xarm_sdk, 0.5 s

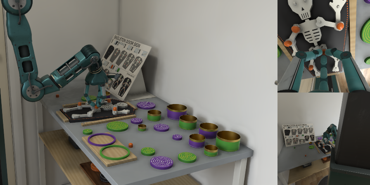R 338 182 51, 0 0 -100, -18 -98 0, 11, tips 0 -13 151, 12 7 150, -13 7 152. Base. Camera 658 -1321 593, -9 95 -30, 99 10 4
arm.set_servo_cartesian([337.9, 182.1, 51.0, 179.8, -0.1, -10.1])
arm.set_gripper_position(64)
arm.move_thumb(0.0, -13.5, 151.1)
arm.move_index(11.8, 6.8, 150.3)
arm.move_middle(-12.6, 7.3, 151.7)
base.move(0.0, 0.0, 0.0)

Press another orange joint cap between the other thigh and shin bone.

arm.set_servo_cartesian([283.4, 225.8, 63.3, 179.8, -0.2, -3.3])
arm.set_gripper_position(108)
arm.move_thumb(0.0, -17.7, 152.2)
arm.move_index(15.4, 9.2, 152.3)
arm.move_middle(-15.9, 8.4, 152.1)
